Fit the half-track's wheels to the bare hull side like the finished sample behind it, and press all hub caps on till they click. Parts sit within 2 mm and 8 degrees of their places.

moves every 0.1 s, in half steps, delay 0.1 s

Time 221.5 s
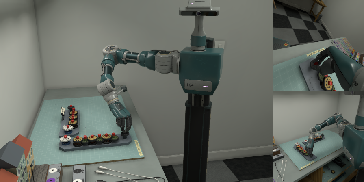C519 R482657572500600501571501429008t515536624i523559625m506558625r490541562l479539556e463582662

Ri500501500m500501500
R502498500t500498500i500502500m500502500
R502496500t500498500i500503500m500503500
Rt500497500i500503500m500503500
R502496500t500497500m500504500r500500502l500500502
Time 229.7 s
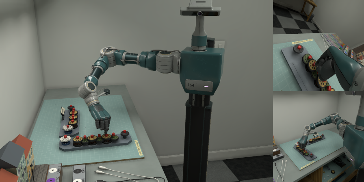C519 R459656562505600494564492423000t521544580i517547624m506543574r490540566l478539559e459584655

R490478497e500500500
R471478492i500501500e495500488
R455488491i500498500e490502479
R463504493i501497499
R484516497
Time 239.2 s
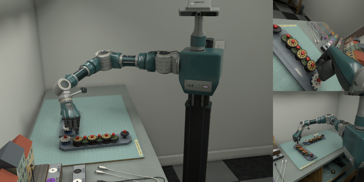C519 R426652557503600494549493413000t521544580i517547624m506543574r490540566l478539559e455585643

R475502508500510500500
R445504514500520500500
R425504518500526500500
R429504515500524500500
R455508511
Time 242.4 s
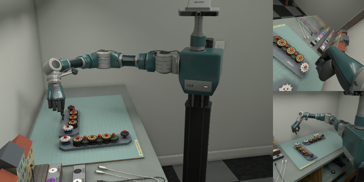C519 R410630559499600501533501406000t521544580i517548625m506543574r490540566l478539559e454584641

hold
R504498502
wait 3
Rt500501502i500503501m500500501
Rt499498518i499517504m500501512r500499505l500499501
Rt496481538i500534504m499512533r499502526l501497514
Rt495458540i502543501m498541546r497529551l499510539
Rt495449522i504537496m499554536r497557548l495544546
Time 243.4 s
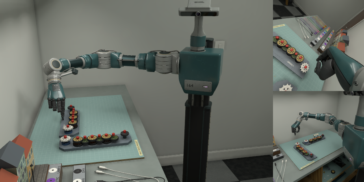C519 R410630560499600501534501406012t519535611i517573629m505549600r490539585l479536570e454584641

Ri502521497m499542515r499556525l494565525
Rt499483498i502513497m500523501r500538503l496552502
Rt500493499m500512499r500517498l500520495
Rl500508496
hold
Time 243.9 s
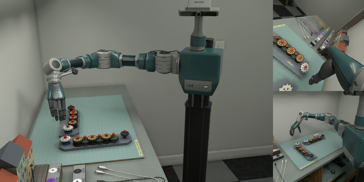C519 R410630559499600501534501406096t515489623i520605624m504605625r487605622l473600605e454584641

hold
hold
hold
hold
hold
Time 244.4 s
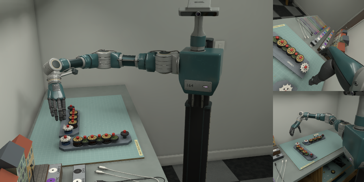C519 R410630559499600501534501406096t515488623i521605624m504606625r487606622l472605602e454584641

hold
hold
hold
hold
hold
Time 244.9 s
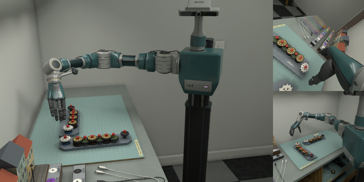C519 R410630559499600501534501406096t515488623i521605624m504606625r487606622l472605602e454584641

done
